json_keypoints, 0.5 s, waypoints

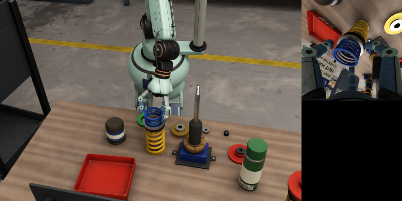R 438 32 195, 34 -16 -93, -1 99 -17, 91, tips 0 -58 147, 40 23 146, -49 29 147. Base. Camera 1410 129 1097, -75 -9 -65, -8 100 -4
{"arm": {"points": [397.7, 50.9, 306.5, 439.2, -22.6, 204.7, 437.8, 86.9, 185.7], "thumb": [0.0, -57.7, 146.7], "index": [39.7, 23.1, 146.1], "middle": [-49.3, 28.6, 146.8]}, "base": [0.0, 0.0, 0.000]}

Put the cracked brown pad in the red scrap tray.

{"arm": {"points": [397.8, 50.9, 306.6, 439.3, -24.4, 205.1, 437.8, 88.8, 185.4], "thumb": [0.0, -55.8, 146.7], "index": [47.7, 27.0, 146.8], "middle": [-48.3, 27.7, 146.8]}}
